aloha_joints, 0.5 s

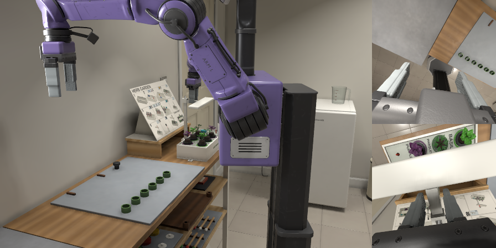R joints 101 110 96 75 -53 -128 28, 250 -753 281, 4 -4 -100, 33 94 -2, 36. L joints 154 13 22 69 15 -110 51, 545 218 484, 0 0 -100, 0 -100 0, 94. Torso joints 822. Base. Camera 155 1105 613, 7 -97 -24, -100 -7 -1
[2.689, 0.220, 0.392, 1.202, 0.265, -1.921, 0.894, 1.00, 1.770, 1.924, 1.676, 1.311, -0.930, -2.226, 0.496, 0.38, 0.822, 0.000, 0.000, 0.000]

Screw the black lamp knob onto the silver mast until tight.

[2.688, 0.218, 0.393, 1.201, 0.266, -1.922, 0.895, 1.00, 1.739, 1.897, 1.688, 1.575, -0.816, -2.265, 0.530, 0.38, 0.822, 0.000, 0.000, 0.000]
